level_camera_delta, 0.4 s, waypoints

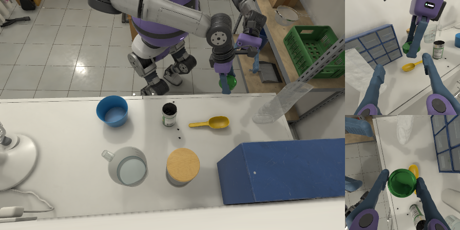R 232 540 410, 40 91 -15, -35 0 -94, 63. L 291 533 486, -32 21 -92, -94 0 33, 90. Camera 742, 5 89 45, 100 -5 0

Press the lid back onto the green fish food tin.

R409516492500524501490 L507495521500500500500
